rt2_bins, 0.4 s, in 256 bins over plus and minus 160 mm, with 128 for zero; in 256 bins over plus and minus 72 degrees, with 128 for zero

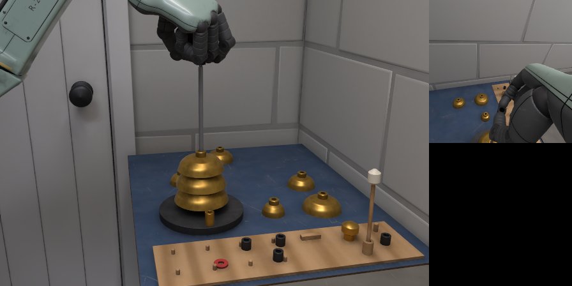R 597 -5 281, 27 32 -91, 77 -64 0, 3, tips 23 40 128, 24 69 130, 8 54 76, -13 52 67. Base. Camera 410 -749 400, 26 91 -32, 96 -27 0

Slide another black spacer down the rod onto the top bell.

0 127 129 124 128 128 128 254 128 128 128 128 128 128 128 128 128 128 128 128 128 128 128
